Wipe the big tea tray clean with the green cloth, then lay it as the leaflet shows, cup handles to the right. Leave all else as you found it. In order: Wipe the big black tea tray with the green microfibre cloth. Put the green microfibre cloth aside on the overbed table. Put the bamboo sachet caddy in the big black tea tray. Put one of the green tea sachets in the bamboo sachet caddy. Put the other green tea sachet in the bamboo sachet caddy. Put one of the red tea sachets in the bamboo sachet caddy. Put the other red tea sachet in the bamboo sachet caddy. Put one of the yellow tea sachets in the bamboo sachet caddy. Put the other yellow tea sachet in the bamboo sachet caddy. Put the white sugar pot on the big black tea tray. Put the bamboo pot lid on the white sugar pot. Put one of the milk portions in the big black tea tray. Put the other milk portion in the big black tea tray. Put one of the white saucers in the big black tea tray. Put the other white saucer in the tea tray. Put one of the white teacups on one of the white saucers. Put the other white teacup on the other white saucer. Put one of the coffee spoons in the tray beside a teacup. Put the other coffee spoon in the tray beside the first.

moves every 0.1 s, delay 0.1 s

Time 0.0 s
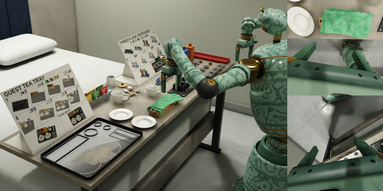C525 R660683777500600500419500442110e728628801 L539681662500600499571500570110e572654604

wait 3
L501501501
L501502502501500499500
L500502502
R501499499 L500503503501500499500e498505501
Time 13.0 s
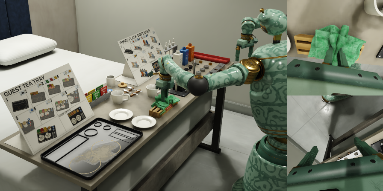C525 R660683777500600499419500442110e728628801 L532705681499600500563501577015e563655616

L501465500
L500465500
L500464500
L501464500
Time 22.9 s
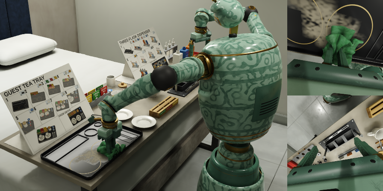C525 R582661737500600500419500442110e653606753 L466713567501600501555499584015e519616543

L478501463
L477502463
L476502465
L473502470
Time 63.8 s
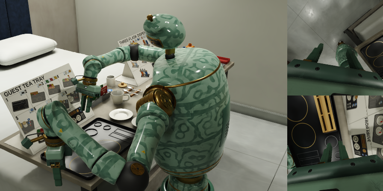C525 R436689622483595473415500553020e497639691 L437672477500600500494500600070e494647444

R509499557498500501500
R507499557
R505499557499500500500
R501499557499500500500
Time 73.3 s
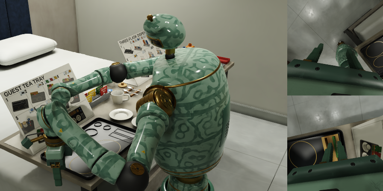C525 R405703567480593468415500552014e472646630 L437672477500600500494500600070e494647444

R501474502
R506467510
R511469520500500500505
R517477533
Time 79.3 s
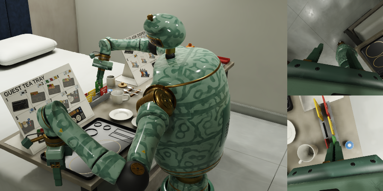C525 R439691710478592468418500557003e520637706 L437672477500600500494500600070e494647444

R501465498
R499463488
R496463476
R493472462499500500500
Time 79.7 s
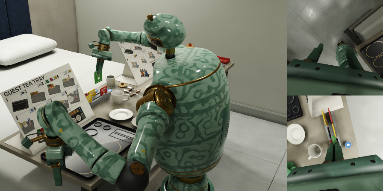C525 R438676705478592468418500557003e521631706 L437672477500600500494500600070e494647444

R490484451498499501500
R489495446
R490501445
R490503445498500501500
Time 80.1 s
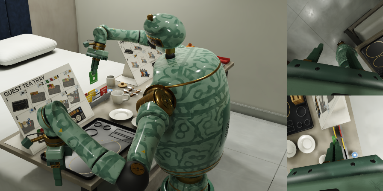C525 R434672683477592467418500557003e518631705 L437672477500600500494500600070e494647444

R490504445498499501500
R490505445498499501500
R490504445
R490504445499499501500
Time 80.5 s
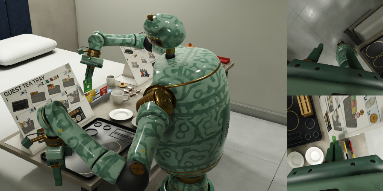C525 R429674659477591465417500556003e510633701 L437672477500600500494500600070e494647444

R490504445499499501500e476502485
R490505445498500501500e475502483
R490505445498500502500
R490504445
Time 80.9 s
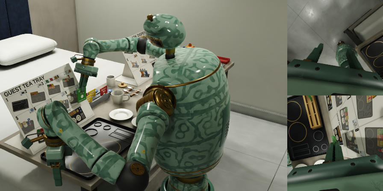C525 R425676636476590463417500556003e500634694 L437672477500600500494500600070e494647444

R490504445499499501500
R490505446499499501500
R490505446
R490504446498500502500
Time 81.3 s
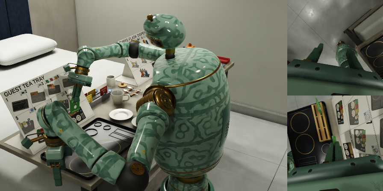C525 R421678613475589462416500555003e488636682 L437672477500600500494500600070e494647444

R490504445
R490504445499499501500
R489505446499499501500
R489507446499499502500
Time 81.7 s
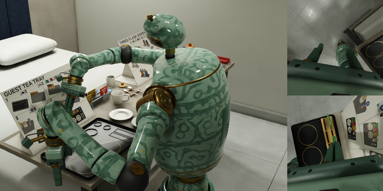C525 R416681589475588460416501554003e478638665 L437672477500600500494500600070e494647444

R490510448499500502500
R491515452499500502500
R492519459
R495522473499500501500
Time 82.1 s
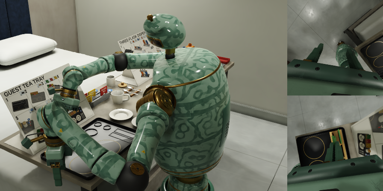C525 R413687568474587459415500553003e473641647 L437672477500600500494500600070e494647444

R497521487
R499513497
R500504500
hold
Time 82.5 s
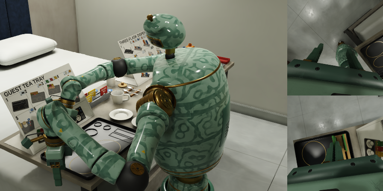C525 R412693565474587458416500554003e472645643 L437672477500600500494500600070e494647444

hold
hold
hold
R500500501
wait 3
R501500501
R501503500501500500500
R501505500502500499500
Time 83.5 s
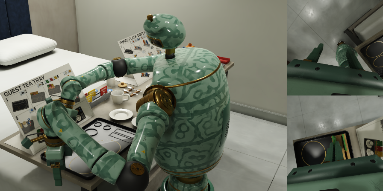C525 R412693565474587458416500554003e473645643 L437672477500600500494500600070e494647444

R501506500
R501505501
R501504502
R501503502
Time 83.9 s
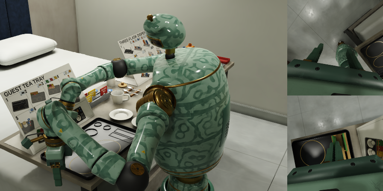C525 R412695565474588460416500554003e473645643 L437672477500600500494500600070e494647444

R501504501
R501505500
R501505499502500499500
R500505499503500498500
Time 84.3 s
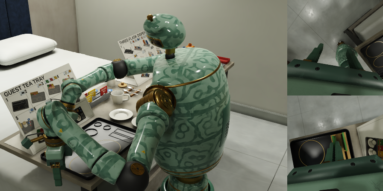C525 R412697565474588459415500553003e473646642 L437672477500600500494500600070e494647444

R500505499503500498500
R500505500503500498500
R500505500503500498500
R499505500503500498500
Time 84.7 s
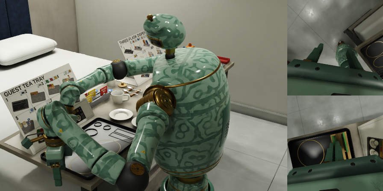C525 R412699564477590463415500553003e472646639 L437672477500600500494500600070e494647444

R500505499503500498500
R500504499503500499500
R500504499503500499500
R500504499502500499511
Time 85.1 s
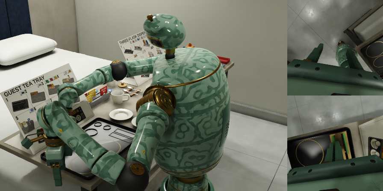C525 R411702564479592467415500553003e472645635 L437672477500600500494500600070e494647444

hold
hold
hold
hold
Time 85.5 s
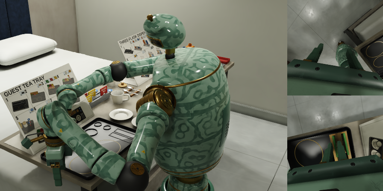C525 R411703564480593468415500553014e472645634 L437672477500600500494500600070e494647444

hold
hold
hold
Re498494499
